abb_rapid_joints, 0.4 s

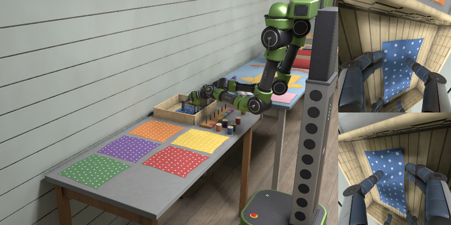R joints -21 7 87 -38 -31 -139, 654 -68 47, 50 0 -87, -87 -1 -50, 46, tips 0 -32 146, 12 31 147, -12 32 147. L joints -17 5 90 -34 -30 -143, 652 102 48, 50 0 -87, 87 1 50, 46, tips 0 31 145, 12 -31 146, -12 -31 146. Torso joints 644. Base. Camera -455 2135 897, 49 -80 -35, -85 -52 -1
T_ROB_R: MoveAbsJ [-20.7,6.9,87.4,-38.3,-31.4,-139.0], vmax, fine, tool0;
T_ROB_R: g_MoveTo 46.4;
T_ROB_R: Set_thumb [0.0,-32.1,145.8];
T_ROB_R: Set_index [11.5,30.9,147.0];
T_ROB_R: Set_middle [-11.5,31.9,147.3];
T_ROB_L: MoveAbsJ [-16.9,5.2,89.6,-34.2,-30.2,-143.2], vmax, fine, tool0;
T_ROB_L: g_MoveTo 45.7;
T_ROB_L: Set_thumb [0.0,31.4,145.2];
T_ROB_L: Set_index [11.5,-31.5,146.3];
T_ROB_L: Set_middle [-11.5,-31.4,146.4];
Set_torso [644.5];
Set_base [0.0,0.0,0.0];

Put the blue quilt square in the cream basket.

T_ROB_R: MoveAbsJ [-19.4,11.4,92.6,-22.9,-46.5,-154.2], vmax, fine, tool0;
T_ROB_R: g_MoveTo 45.0;
T_ROB_R: Set_index [11.5,30.4,147.0];
T_ROB_R: Set_middle [-11.5,30.1,147.2];
T_ROB_L: MoveAbsJ [-15.8,9.5,94.9,-20.4,-45.8,-157.3], vmax, fine, tool0;
T_ROB_L: g_MoveTo 44.9;
T_ROB_L: Set_thumb [0.0,31.8,145.0];
T_ROB_L: Set_index [11.5,-30.2,146.8];
T_ROB_L: Set_middle [-11.5,-30.9,146.2];
Set_base [0.1,0.0,0.0];
